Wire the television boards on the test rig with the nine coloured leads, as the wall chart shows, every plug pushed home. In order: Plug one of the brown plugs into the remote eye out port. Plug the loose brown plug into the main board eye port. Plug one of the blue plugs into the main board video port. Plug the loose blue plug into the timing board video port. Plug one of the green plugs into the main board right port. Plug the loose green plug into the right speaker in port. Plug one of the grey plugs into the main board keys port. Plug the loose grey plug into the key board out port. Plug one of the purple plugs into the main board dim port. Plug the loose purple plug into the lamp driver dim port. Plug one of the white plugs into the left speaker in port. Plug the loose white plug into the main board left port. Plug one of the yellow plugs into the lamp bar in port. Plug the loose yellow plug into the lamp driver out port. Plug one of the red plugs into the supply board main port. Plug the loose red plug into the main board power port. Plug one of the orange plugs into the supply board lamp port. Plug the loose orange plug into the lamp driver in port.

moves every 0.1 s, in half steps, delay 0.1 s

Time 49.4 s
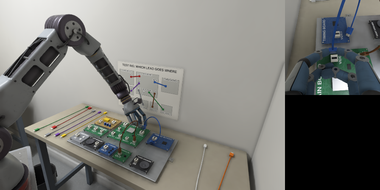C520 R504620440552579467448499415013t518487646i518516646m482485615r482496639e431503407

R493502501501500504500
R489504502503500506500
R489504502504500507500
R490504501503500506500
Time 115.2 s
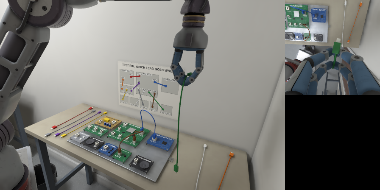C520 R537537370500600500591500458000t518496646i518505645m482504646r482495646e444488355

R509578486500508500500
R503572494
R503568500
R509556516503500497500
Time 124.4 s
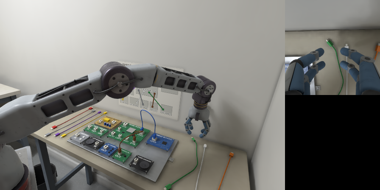C520 R573615423508598515588500452037t518473647i518526646m482527647r482473647e480539381

hold
hold
R500498500
Re497500503
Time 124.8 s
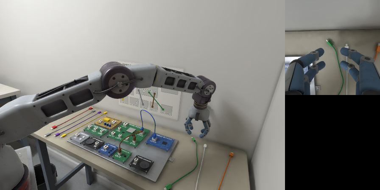C520 R573615423508598515588500452037t518473647i518526646m482527647r482473647e480539381

Re497502503
Re497506503
Re496508498
Re496512501
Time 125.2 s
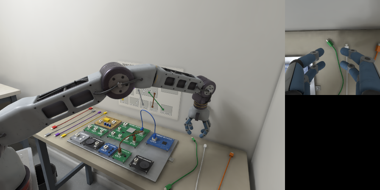C520 R573615423508598515588500452037t518473647i518526646m482527647r482473647e480540381

Re496516501
R500498500e496516501
R500502500e497516500
Re497510500
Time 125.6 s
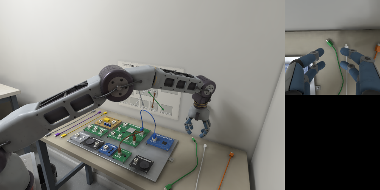C520 R573615423508598515588500452037t518473647i518526646m482527647r482473647e479543381

hold
hold
hold
hold
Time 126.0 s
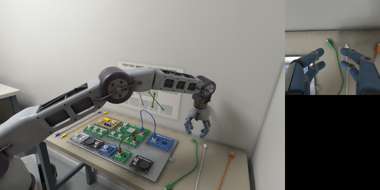C520 R573615423508598515588500452037t518473647i518526646m482527647r482473647e479544381

R499498501495492491500t500503500i500497500m500497500r500503500
R499494501487484482500t500505500i500495500m500495500r500505500
R497486503479474471500t500505500r500506500
R501486501473466462500t500505500i500495500m500495500r500505500
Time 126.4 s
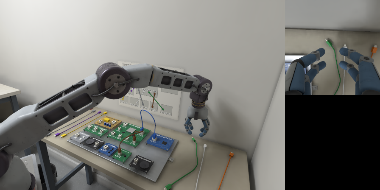C520 R573614423515598511590491458031t518477647i518524646m482524647r482476647e477540382

R501480501468452453500t500504499i500494499m500494499r500507498
R501480501463440448500t500514495i500481493m500481493r500519493
R500476503460434445500t500501500i500499500m500499500r500501500
R501474504460432445500
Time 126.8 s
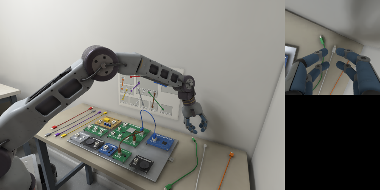C520 R574610423545589500589455497010t518486644i518512644m482512644r482489644e466526384

R503476506465428448500
R504476504471424454500t500497501r500495501
R506478503478418461500
R504480504480418467500
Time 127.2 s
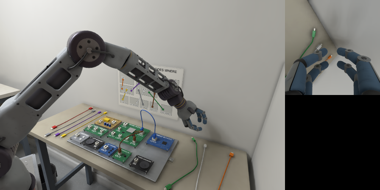C520 R576605424571569511557433548022t518481646i518519646m482519646r482481646e457515382

R503488503487436477500
R503496503492460483500
R503500500495476486500
R503500500495480486500
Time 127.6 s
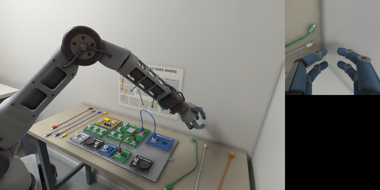C520 R576602425572560535523432570022t518481647i518519646m482519646r482481646e457512375

R503500500495480486500
R501502501496480487500
R500502503496478487500
R503508503494462481500
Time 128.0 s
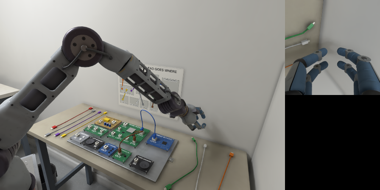C520 R577602425572554543507433574022t518481647i518519646m482519646r482481646e458513373

R506516503491440476500
R507526505491424473500
R505528509491418476500
R505530509490416474500
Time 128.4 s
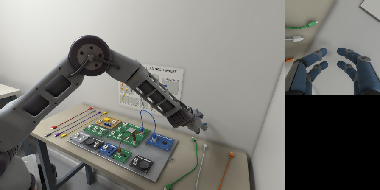C520 R577605427558546567465440572022t518481647i518519646m482519646r482481646e465518368

R504528507490414471500
R503526506489414467500
R501526507487416466500
R500522508486420464500
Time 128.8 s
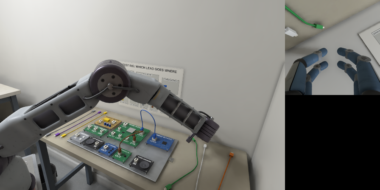C520 R577611429521545587419458541022t518481647i518519646m482519646r482481646e479535363

R500522508486424464500
R497518508486436467500
R495516507487450471500
R497506506490464477500
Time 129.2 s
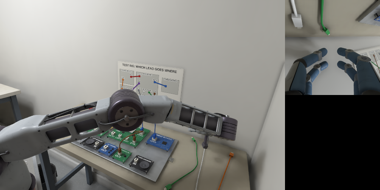C520 R575615431490553584402482500022t518481647i518519646m482519646r482481646e489558364

R498506504494476484500
R498504504496486490500
hold
hold
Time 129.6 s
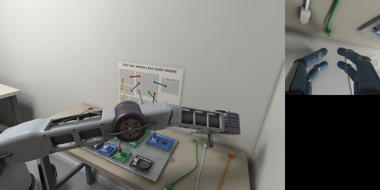C520 R574617431483558579401492485022t518481647i518519646m482519646r482481646e492570366

hold
hold
R500510500500500492500t500499500i500501500m500501500r500499500
R500522500501498480500
R497532497500496473500
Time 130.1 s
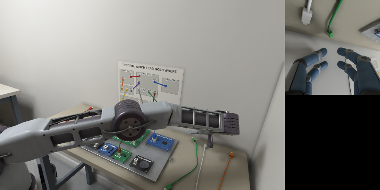C520 R574618431485559580401496485023t518480647i518519646m482519646r482480646e492569366

R497538497498494472500
R497540497500496476500
R499540499501498483500
R499530499500500492500
